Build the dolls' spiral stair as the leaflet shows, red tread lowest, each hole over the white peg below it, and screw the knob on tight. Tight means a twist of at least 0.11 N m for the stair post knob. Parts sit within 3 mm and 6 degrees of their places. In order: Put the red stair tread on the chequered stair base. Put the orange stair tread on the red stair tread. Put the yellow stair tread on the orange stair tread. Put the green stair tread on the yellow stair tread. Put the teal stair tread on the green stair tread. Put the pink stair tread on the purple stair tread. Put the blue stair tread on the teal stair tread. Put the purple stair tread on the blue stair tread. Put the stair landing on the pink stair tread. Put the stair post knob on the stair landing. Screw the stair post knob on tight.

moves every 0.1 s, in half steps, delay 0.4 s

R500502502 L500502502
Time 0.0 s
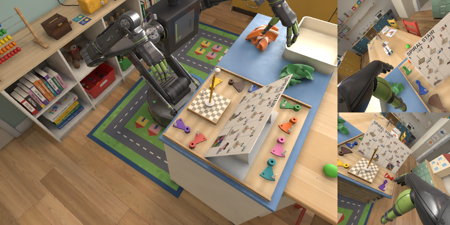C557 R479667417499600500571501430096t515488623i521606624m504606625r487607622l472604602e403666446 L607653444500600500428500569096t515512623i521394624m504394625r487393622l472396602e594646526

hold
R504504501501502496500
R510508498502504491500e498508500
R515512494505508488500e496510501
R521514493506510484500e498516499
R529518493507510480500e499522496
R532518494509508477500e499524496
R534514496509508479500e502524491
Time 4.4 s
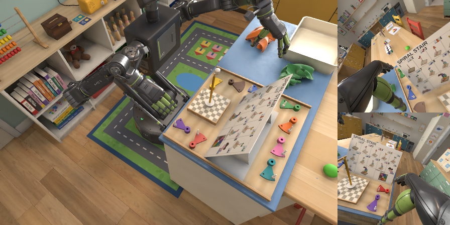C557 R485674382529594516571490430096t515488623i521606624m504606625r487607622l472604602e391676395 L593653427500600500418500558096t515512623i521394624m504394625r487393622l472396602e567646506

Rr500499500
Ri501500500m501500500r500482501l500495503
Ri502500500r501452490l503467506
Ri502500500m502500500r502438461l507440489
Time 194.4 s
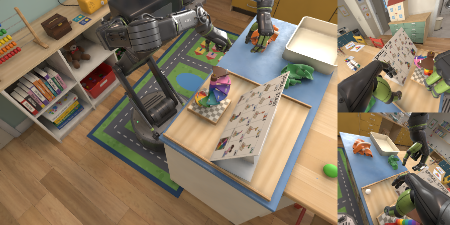C557 R547674453500599511600500499062t515508625i523586626m506585625r490541566l479539560e476603391 L584665448467594491470499595046t515484624i524423625m507423625r490460566l479461560e583627550

R505614513493504498500e530652513
R499610502494502500500e507640504
R498596499496502499500e496624509
R498578499e487600505
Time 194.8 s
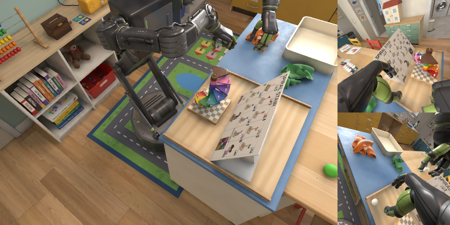C557 R559690472500600503600500495062t515508625i523586626m506585625r490541566l479539560e496621404 L589666451466594492478500598046t515484624i524423625m507423625r490460566l479461560e583629551

R496558499e487572505
R496530499e493536504 L496502501
Re499512504
hold
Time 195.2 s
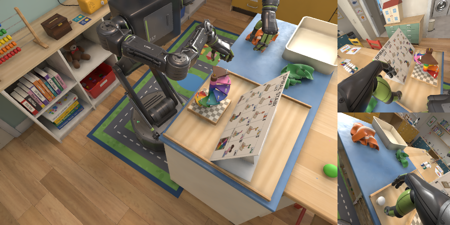C557 R559712473500600500600500493062t515508625i523586626m506585625r490541566l479539560e499652406 L588666451466594492478500598046t515484624i524423625m507423625r490460566l479461560e583629551

hold
hold
hold
R496500499 L496500499
R495500497 L493500498
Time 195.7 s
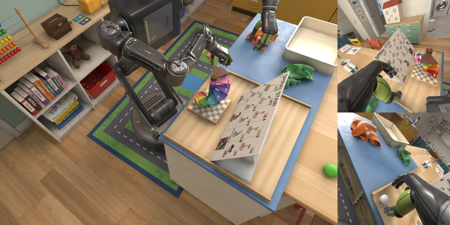C557 R559717473500600499600500493062t515508625i523586626m506585625r490541566l479539560e497662407 L588666451466594492478500598046t515484624i524423625m507423625r490460566l479461560e583629551

R495500497
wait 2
R496530501t500502500i500498500m500498500e492536508
R496556501t500512500i500488500m500488500e481570513
R496560501500500502500e477572516
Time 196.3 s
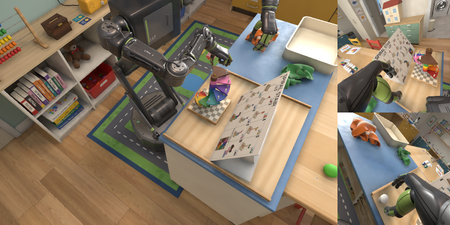C557 R559717472500600499600500493062t515508625i523586626m506585625r490541566l479539560e497662406 L588666451466594492478500598046t515484624i524423625m507423625r490460566l479461560e583629551

R498548499t500511500i500488500m500488500e479556516
R498532499t500510500i500487500m500488500e484538512
R498518500t500510500i500487500m500488500e490526509
R498510500t500511500i500494500m500495500e494520508
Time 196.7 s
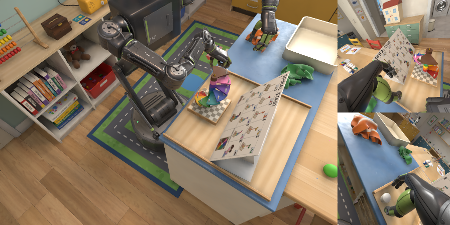C557 R558723472500600499600500493056t515511625i523582626m506582625r490541566l479539560e495669408 L588666451466594492478500598046t515484624i524423625m507423625r490460566l479461560e583629551

Rt500501499e496516507
Rt501506498i500497499m500499499r500500499l500500499
Rt501511497i499493498m500495498r500500497l500500497
Rt502514497i499492498m500494498l501500497
